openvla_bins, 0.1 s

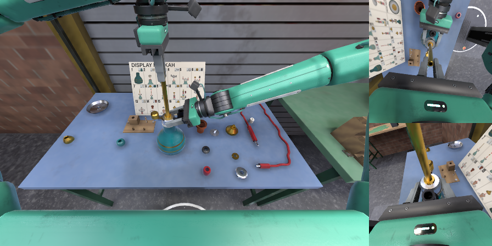R -59 -19 498, -90 24 35, 6 -74 67, 53. L -67 -141 363, 1 67 74, -3 74 -67, 15. Base. Head 0 48. Camera 544, 0 -67 -74

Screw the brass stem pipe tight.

128 128 128 128 128 128 101 128 128 128 129 155 158 0 128 128 128 128 128
